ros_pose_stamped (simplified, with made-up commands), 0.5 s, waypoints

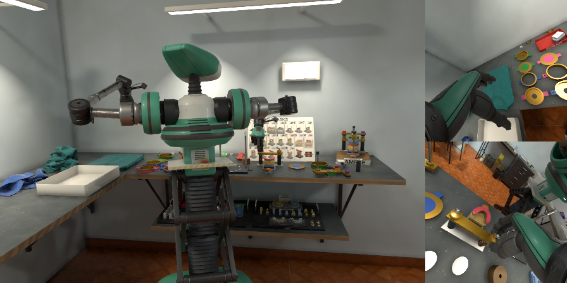R 364 -408 107, 0 1 -100, -94 35 0, 17, tips 14 32 123, 24 65 125, 6 63 125, -10 43 56, -22 41 51. L 398 333 335, -1 1 -100, -100 -1 1, 96, tips 15 12 123, 21 -106 124, 4 -106 125, -13 -107 122, -28 -104 102. Base. Camera -1461 141 523, 97 -14 -19, -15 -99 -3
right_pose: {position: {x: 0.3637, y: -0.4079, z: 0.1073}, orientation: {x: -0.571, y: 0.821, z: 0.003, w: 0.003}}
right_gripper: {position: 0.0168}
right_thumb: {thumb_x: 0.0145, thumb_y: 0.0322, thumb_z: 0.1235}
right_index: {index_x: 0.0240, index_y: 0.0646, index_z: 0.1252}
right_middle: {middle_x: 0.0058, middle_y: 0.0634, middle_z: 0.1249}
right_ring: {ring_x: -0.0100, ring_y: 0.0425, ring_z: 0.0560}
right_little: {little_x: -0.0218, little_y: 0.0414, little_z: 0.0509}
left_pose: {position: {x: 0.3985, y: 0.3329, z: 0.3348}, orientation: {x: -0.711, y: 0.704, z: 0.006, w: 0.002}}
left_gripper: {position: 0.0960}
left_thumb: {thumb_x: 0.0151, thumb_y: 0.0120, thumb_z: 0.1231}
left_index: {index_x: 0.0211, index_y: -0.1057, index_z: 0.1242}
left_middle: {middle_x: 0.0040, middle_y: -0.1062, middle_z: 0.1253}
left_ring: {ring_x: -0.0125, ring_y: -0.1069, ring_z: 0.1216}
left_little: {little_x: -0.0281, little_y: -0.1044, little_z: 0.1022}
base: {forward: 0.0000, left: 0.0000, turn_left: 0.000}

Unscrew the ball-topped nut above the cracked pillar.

right_pose: {position: {x: 0.3618, y: -0.4080, z: 0.1070}, orientation: {x: -0.645, y: 0.764, z: 0.002, w: 0.002}}
right_gripper: {position: 0.0026}
right_thumb: {thumb_x: 0.0153, thumb_y: 0.0364, thumb_z: 0.1226}
right_index: {index_x: 0.0239, index_y: 0.0607, index_z: 0.1241}
right_middle: {middle_x: 0.0058, middle_y: 0.0608, middle_z: 0.1238}
right_ring: {ring_x: -0.0105, ring_y: 0.0421, ring_z: 0.0564}
right_little: {little_x: -0.0212, little_y: 0.0410, little_z: 0.0512}
left_pose: {position: {x: 0.3980, y: 0.3324, z: 0.3356}, orientation: {x: -0.710, y: 0.704, z: 0.006, w: 0.003}}
base: {forward: 0.0000, left: -0.0002, turn_left: 0.000}
